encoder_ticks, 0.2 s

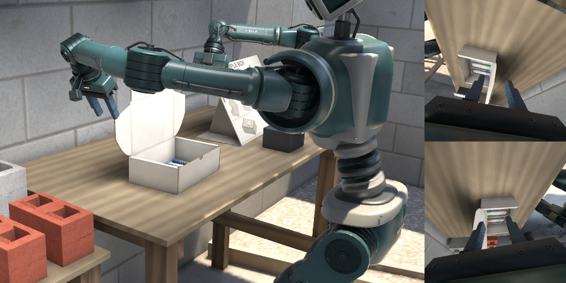R joints 97 44 -93 74 -60 84 -75, 537 -202 1006, -9 45 -89, -97 -25 -3, 45. L joints 103 45 -103 67 -52 79 -68, 568 236 1013, 1 -51 -86, 100 5 -2, 45. Torso joints 367. Base. Camera -424 1324 1398, 50 -82 -30, -85 -53 4
3155,2544,991,2887,1367,3009,1195,45,3217,2557,876,2813,1460,2941,1271,45,367,0,0,2048

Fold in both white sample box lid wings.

3144,2458,999,2722,1381,3016,1224,45,3218,2557,876,2814,1460,2942,1271,45,367,0,0,2048
